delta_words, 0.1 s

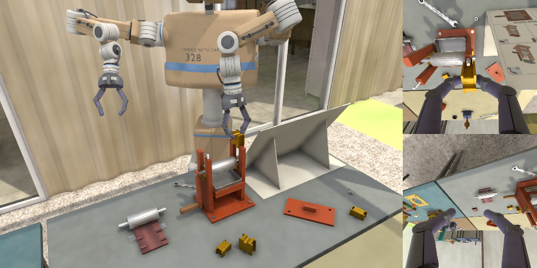R -365 452 1011, -2 84 -53, 99 7 8, 54, tips 0 -35 146, 0 35 146. L 103 505 897, 9 98 -20, 90 1 44, 19, tips 0 17 145, 0 -19 146. Base. Camera 788, -2 49 87, 100 5 0

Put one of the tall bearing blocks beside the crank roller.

R right 0 open 1t500500500i500501500 L up 1 tipaway 0 close 15t500470483i500545470 B500500500
